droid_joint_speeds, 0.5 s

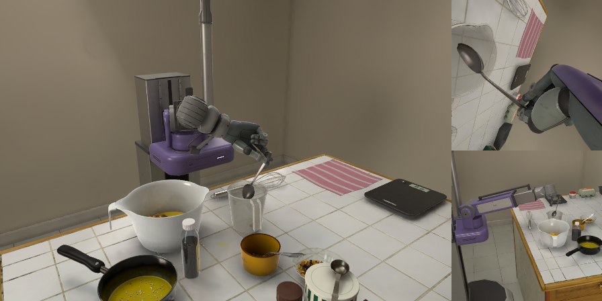R joints 25 106 115 61 -95 -156, 684 -85 209, 83 30 -47, -43 88 -20, 0, tips 15 40 121, 24 53 121, 7 50 123, -8 29 64, -17 31 57. Torso joints 587. Camera 1303 -621 537, -78 52 -35, 55 83 -1

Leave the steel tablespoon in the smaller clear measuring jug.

[0.02, -0.18, -0.035, -0.01, 0.07, -0.17, 1.00, 0.000, 0.000, 0.000, 0.000, 0.000, 0.000, 0.000, 0.000, 0.000, 0.000, 0.000, 0.000, 0.000, 0.000, 0.000, 0.000]
